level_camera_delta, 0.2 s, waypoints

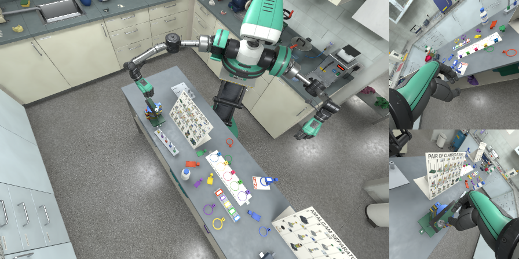R -205 984 756, 0 100 0, 82 0 -57, 5, tips 15 32 124, 16 62 125, 7 44 74, -10 40 66, -21 39 59. L 712 892 460, 0 100 0, 62 0 79, 18, tips 15 -31 124, 23 -64 125, 6 -63 125, -10 -40 66, -22 -39 59. Base. Camera 1214, 9 88 46, 99 -10 0

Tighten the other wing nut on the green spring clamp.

R490502515501493501502t500498500i500501500m500500500r500500500l500499500 Lt500501500i500500500m500500500r500500500l500500500 B500500500
